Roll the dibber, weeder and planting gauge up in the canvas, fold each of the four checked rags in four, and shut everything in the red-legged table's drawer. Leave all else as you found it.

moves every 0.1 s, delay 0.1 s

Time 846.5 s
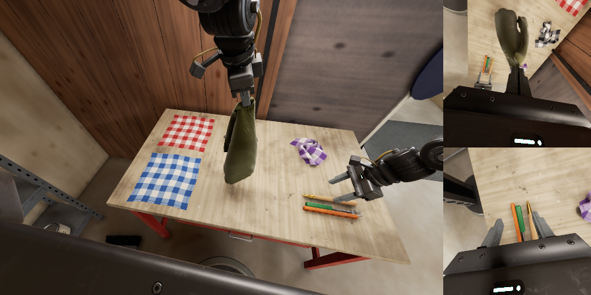C550 R604642317458591507518500598060e656565258 L520567345525594521497479598002e446479310

hold
hold
hold
hold
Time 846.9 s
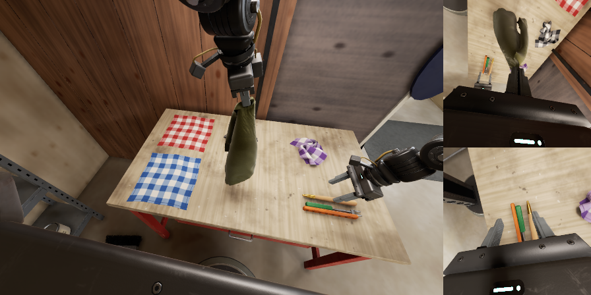C550 R604642317458591507518500598060e656565258 L520567345525594521497479598002e446479310

hold
hold
hold
hold
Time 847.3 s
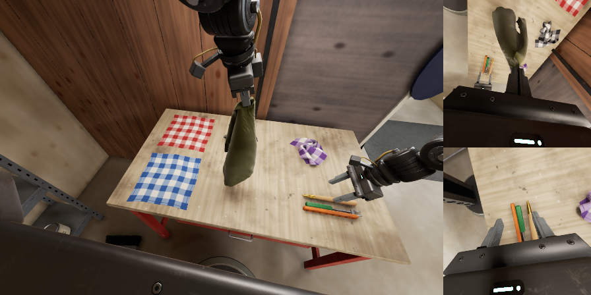C550 R604642317458591507518500598060e656565258 L520567345525594521497479598002e446479310

hold
hold
hold
hold
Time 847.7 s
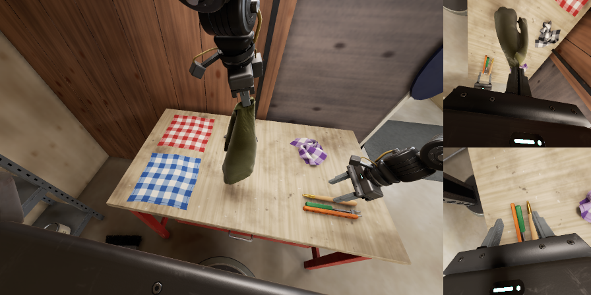C550 R604642317458591507518500598060e656565258 L520567345525594521497479598002e446479310

hold
hold
hold
hold
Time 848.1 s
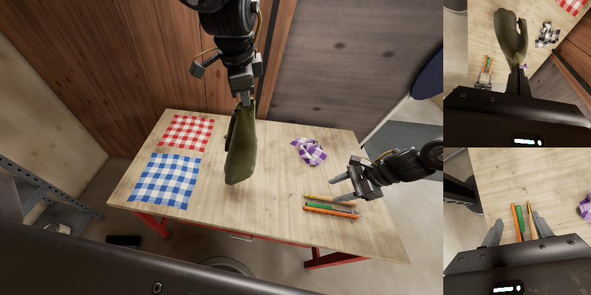C550 R604642317458591507518500598060e656565258 L520567345525594521497479598002e446479310

hold
hold
hold
hold
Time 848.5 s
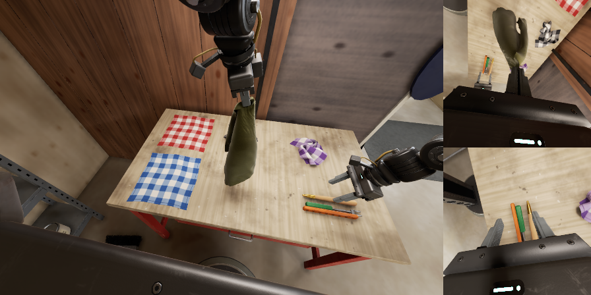C550 R604642317458591507518500598060e656565258 L520567345525594521497479598002e446479310

hold
hold
hold
hold
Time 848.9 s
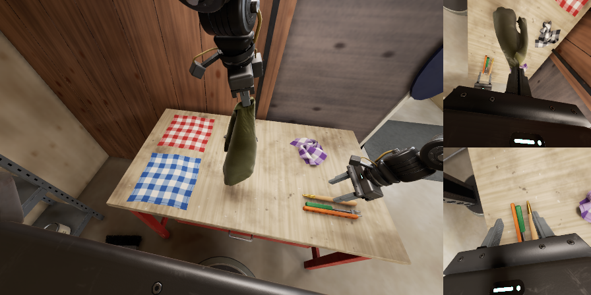C550 R604642317458591507518500598060e656565258 L520567345525594521497479598002e446479310

hold
L500500500500499500500
L500500500499496499500
L500500500498493498500e500499498
L499499501498489497500
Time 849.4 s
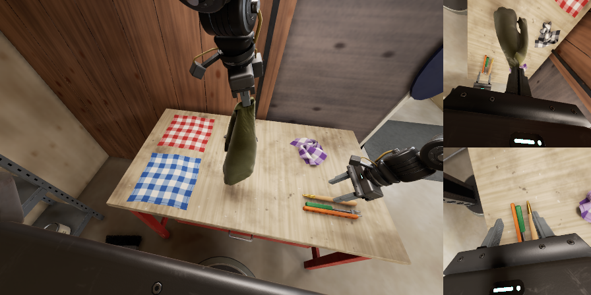C550 R604642318458591507518500598060e656565258 L520567345525594521494480598002e446479310

L499499501497486497500
L499500501496485497500
L500500501495484496500
L500500502495483496500
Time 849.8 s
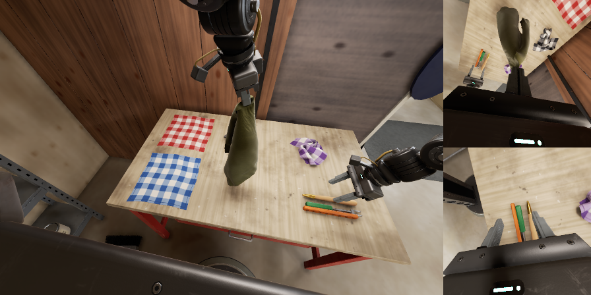C550 R604642318458591507518500598060e657565258 L520567346525594522474485595002e445480311

L499500502496483496500
L499500502496483496500
L499500501496483496500
L500500501495483496500
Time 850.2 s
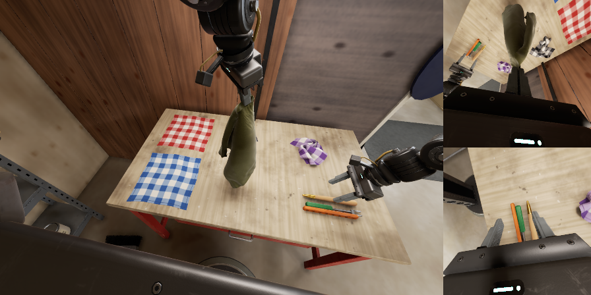C550 R604642317458591507518500598060e656565258 L520567347525594522450493587002e444481313

L500500501495483496500
L500500502495483497500
L499500502496483497500
L500500501496483496500e500501501
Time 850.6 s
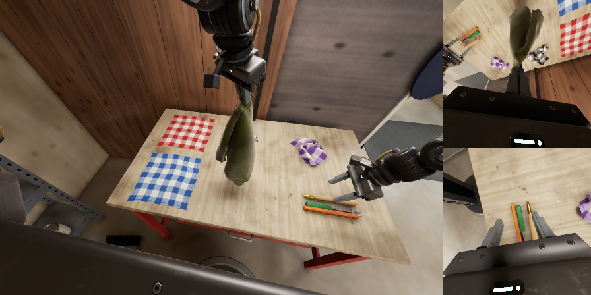C550 R604642317458591507518500598060e657565258 L520567347525595521431502572002e444482314

L499500501496483496500
L499499501495483496500
L499499502495483496500
L500500502496483496500
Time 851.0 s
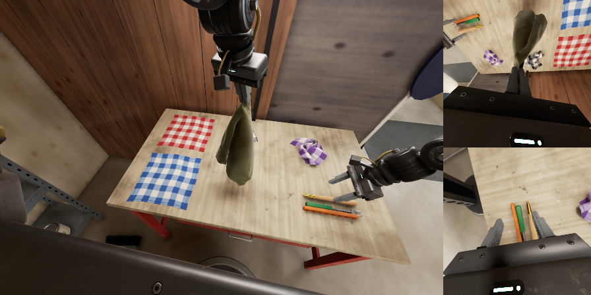C550 R604642318458591507518500598060e656565258 L520567348525594521416510553002e443483316

L500500502496483496500
L500500501496483496500
L499500501495483496500
L499500501495483496500
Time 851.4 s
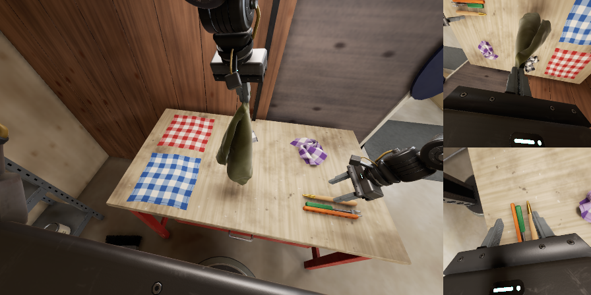C550 R604642317458591507518500598060e656565258 L520567348525594522406518530002e443485317

L499500502495484496500e500501501
L500500502496484496500
L500500501496483496500
L500499501496483496500
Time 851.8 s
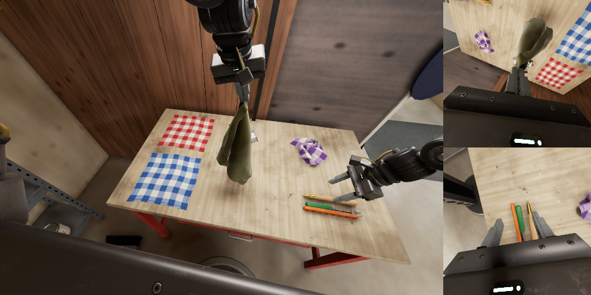C550 R604642317458591507518500598060e657565258 L519567349525594522403525506002e443486318

L500500501495483496500
L499500502495483497500
L499500502495483496500
L500499502496483496500
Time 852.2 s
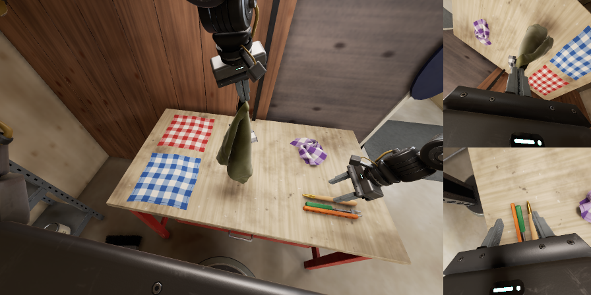C550 R604642317458591507518500598060e657565258 L519567350525594521406529480002e442487319

L499500501496483496500
L499500501496483496500
L500500501495483496500
L500500502495483496500
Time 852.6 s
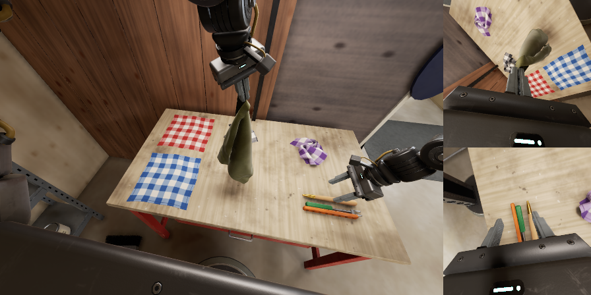C550 R604642318458591507518500598060e656565258 L519567351525594522416533456002e442489321

L499500502495483496500e500501501
L499500502496483496500
L500499501496483496500
L500499501496483496500
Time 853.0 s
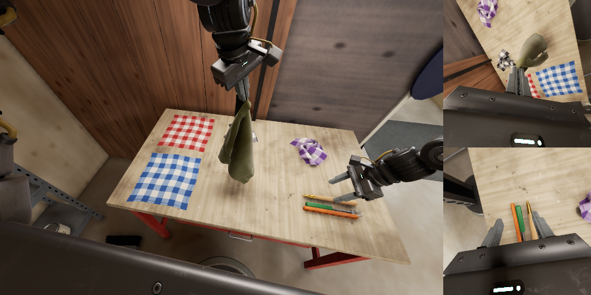C550 R604642317458591507518500598060e656565258 L519567351525594522431533435002e442490321

L499500502495483497500
L499500502495484497500
L500500501495483496500
L500500501496483496500
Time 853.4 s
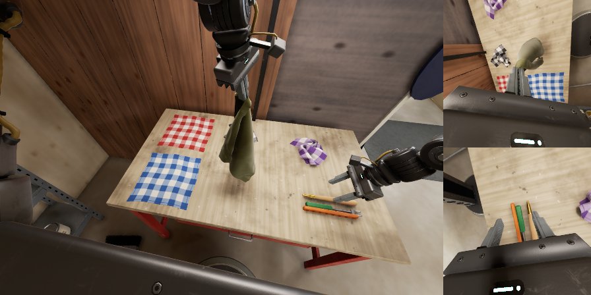C550 R604642317458591507518500598060e656565258 L519567352525595521450531419002e442491323

L499500501496483496500
L499500501496484496500
L499500501496485496500
L500500502496487497500e500500500
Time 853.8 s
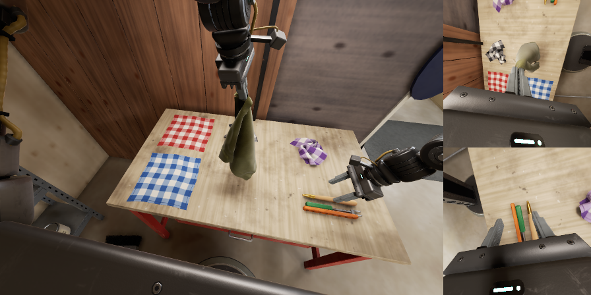C550 R604642318458591507518500598060e656565258 L519567353525594522473528408002e441493324

L500500501497491498500
L500499500499495499500
hold
L500500500500499500500
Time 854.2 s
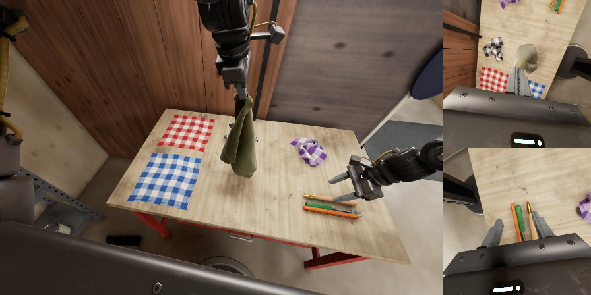C550 R604642317458591507518500598060e656565258 L519567353525594522485526405002e441493324

hold
hold
hold
hold
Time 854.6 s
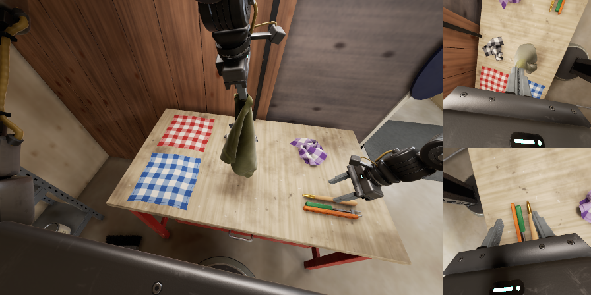C550 R604642317458591507518500598060e657565258 L519567353525594522485526405002e441493324

hold
hold
hold
hold
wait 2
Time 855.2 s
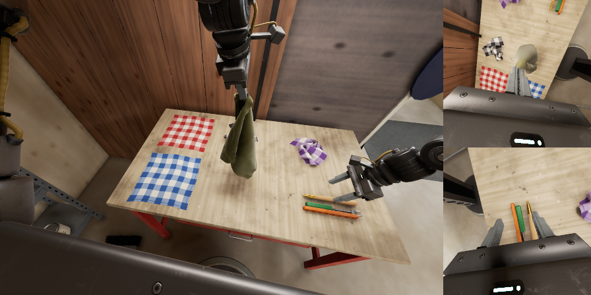C550 R604642317458591507518500598060e657565258 L519567353525594522485526405002e441493324

hold
hold
R496499500501501501500
R490497501502502503497
R481495503503503506500
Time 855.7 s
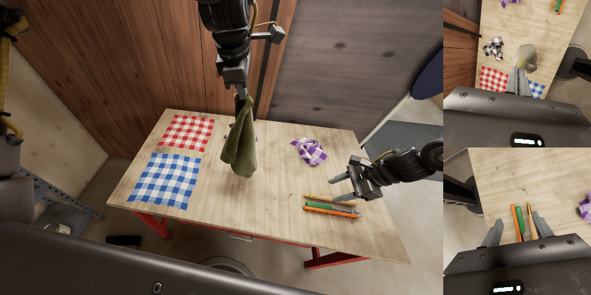C550 R602642318457590509519499598057e657565257 L519567353525594522485526405002e441493324

R473493504505504509500
R466491505506506512500
R461489506507507514497
R459489506507507515500
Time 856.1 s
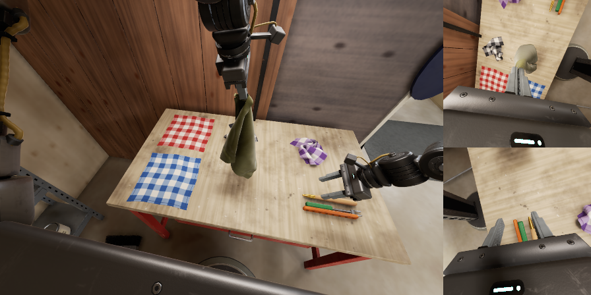C550 R589638320445581519527495596054e657569254 L519567353525594522485526405002e441493324

R458489507507507515500
R458489507507506515500e499512495
R457488507507506516496
R457489506507506516500
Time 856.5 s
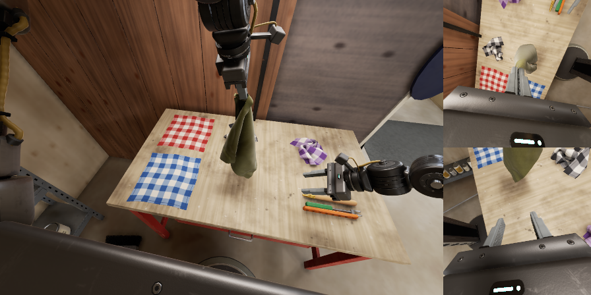C550 R572634323432565532537493593050e657574252 L519567353525594522485526405002e441493324

R458489507507506516500
R458489507506505516500
R458489506506505517496
R458489507506505517500
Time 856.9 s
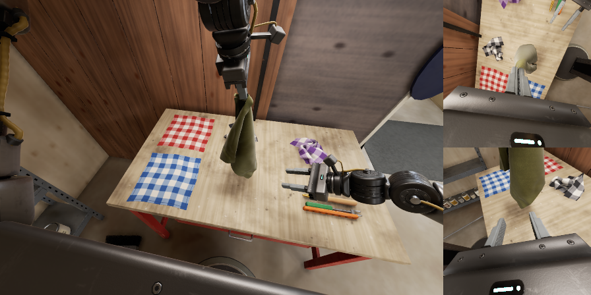C550 R554629325422546542545495589046e653584253 L519567353525594522485526405002e441493324

R459489507506504516500
R463490506505503515500e483528508
R468492505504503513500
R477494503503502509500
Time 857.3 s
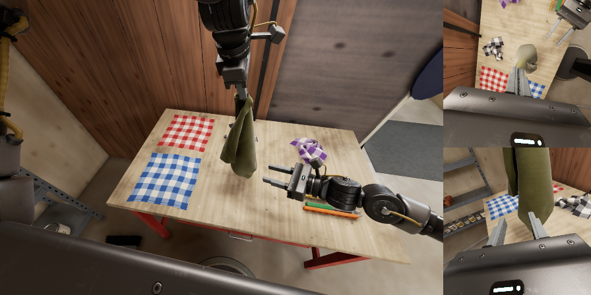C550 R539625328416525549550499586046e646596256 L519567353525594522485526405002e441493324

R486496501502501506497
R494498501501501503500
hold
hold
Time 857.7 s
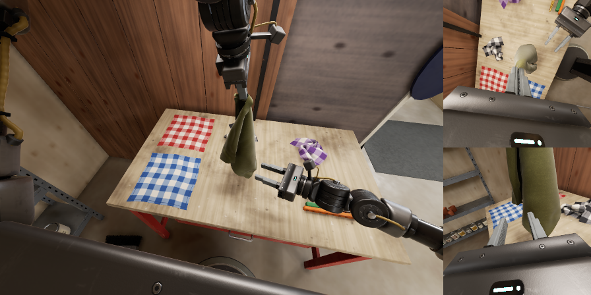C550 R535624329416520551552500586043e644600256 L519567353525594522485526405002e441493324

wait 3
R498499501500499500500
R496499502501498501497
R494498505501498502500
R491497507501497503497
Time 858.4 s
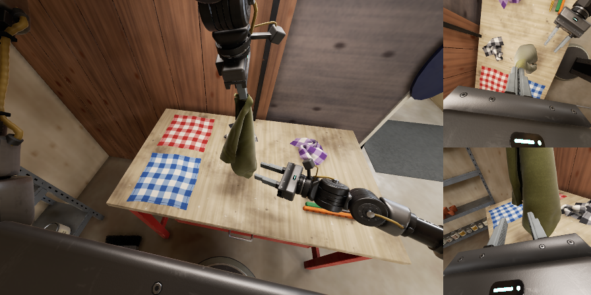C550 R534624329415519549550500587040e643600258 L519567353525594522485526405002e441493324

R489497510502496503500
R487497510502495504497
R487497510502495504500
R488497509502496503500
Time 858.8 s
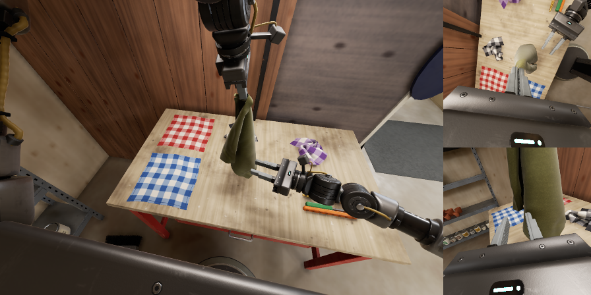C550 R530623333411513544545500589034e639602263 L519567353525594522485526405002e441493324

R489498508501498502500
R489499506501499501500
R490500505
R490501504
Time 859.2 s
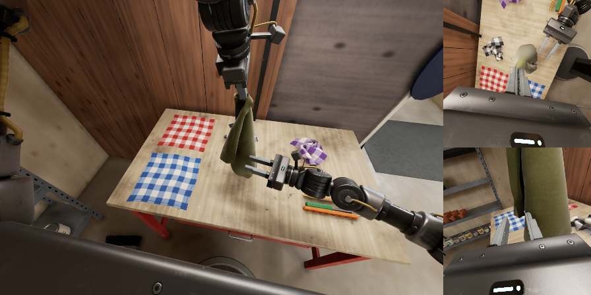C550 R525622336410510542542500591034e635604267 L519567353525594522485526405002e441493324

R491501504
R490501504
R491501504
R491501504
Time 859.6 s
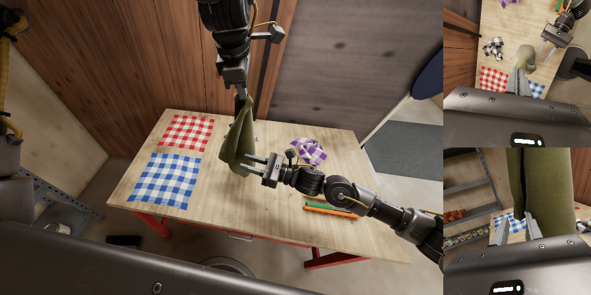C550 R521623338410510542542500591034e632606269 L519567353525594522485526405002e441493324

R491501504
R491501504
R491501504
R490501504e493500509
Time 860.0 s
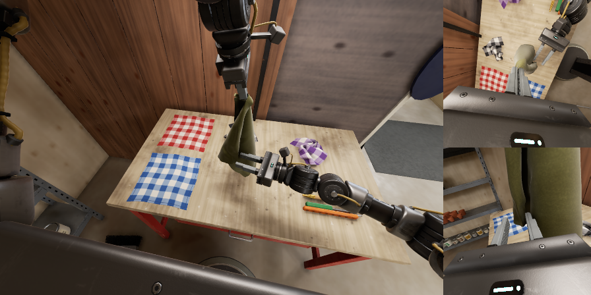C550 R517623340410510542542500591034e629607272 L519567353525594522485526405002e441493324

R491501504
R491500504
R492501504
R493501503
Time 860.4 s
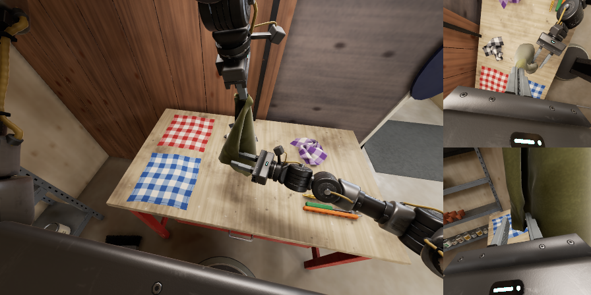C550 R514623341410510542542500591034e626608275 L519567353525594522485526405002e441493324

R495501502
R496500501
hold
hold
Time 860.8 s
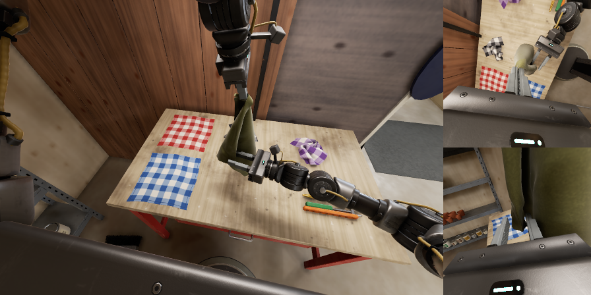C550 R512624342410510542542500591034e625608276 L519567353525594522485526405002e441493324

hold
hold
hold
hold
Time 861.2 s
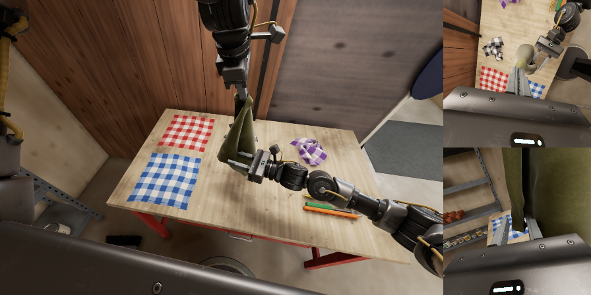C550 R512624342410510542542500591034e625608276 L519567353525594522485526405002e441493324

hold
hold
hold
hold
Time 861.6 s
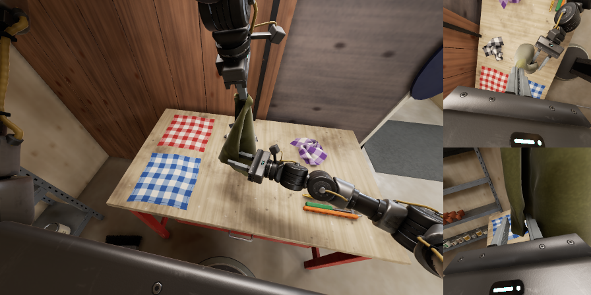C550 R512624342410510542542500591034e625608276 L519567353525594522485526405002e441493324

R500500500500500500466
hold
hold
hold
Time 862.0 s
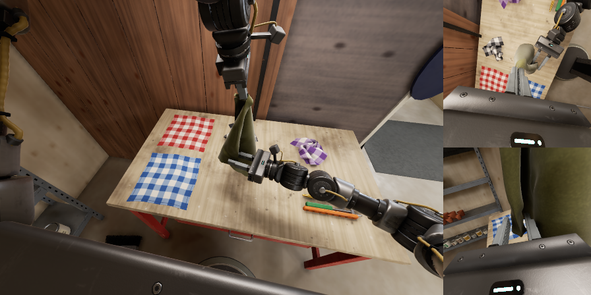C550 R512624342410510542542500591016e625608276 L519567353525594522485526405002e441493324

hold
hold
hold
hold
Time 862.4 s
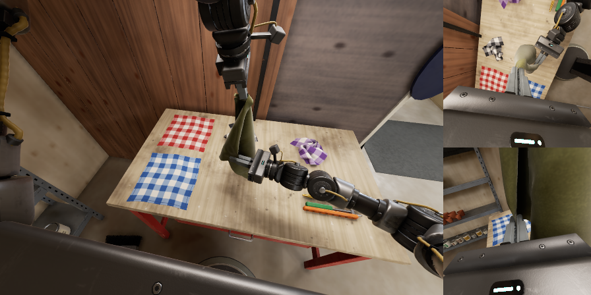C550 R512624342410510542542500591002e625608276 L519567353525594522485526405002e441493324

hold
hold
hold
hold
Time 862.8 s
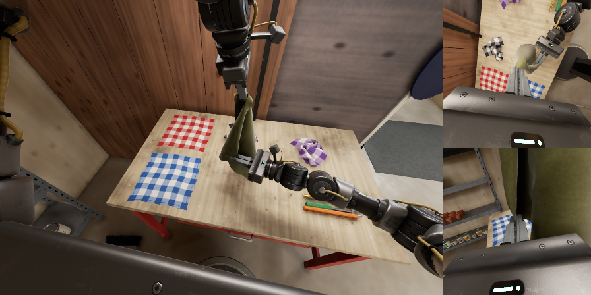C550 R512624342410510542542500591002e625608276 L519567353525594522485526405002e441493324

hold
hold
R503499499499500499500 L499500500
R506497498499500497500
R512495496499500495500 L498501500
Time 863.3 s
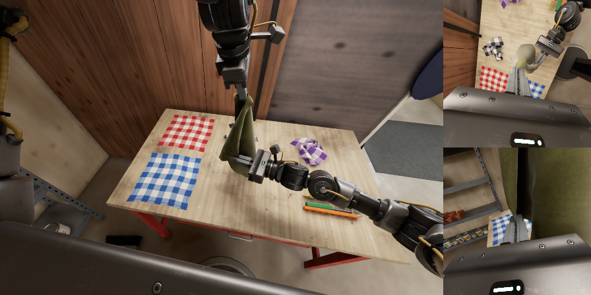C550 R513623342410512542542500591002e626607275 L519567353525594522485526405002e441493324

R516494494499500492500 L497502500500499501500
R522492493499500490500 L496502500
R524491492499500489500 L496502500500500501500
R526490491498500488500 L495503501500500501500
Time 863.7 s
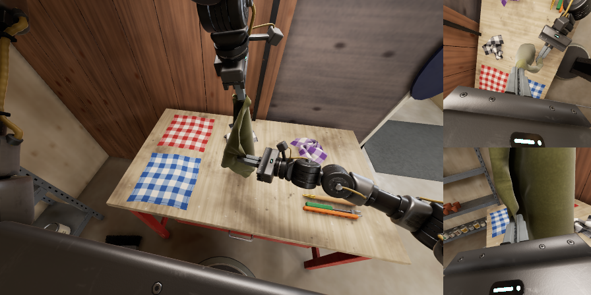C550 R521620339413524542542496591002e634599275 L517568353524595522485526404002e441493324

R526490491498499487500 L495503501
R526490493498499487500 L495504501501500501500
R525490495498500486500 L495504501501500502500
R523487497498500485500 L494506501
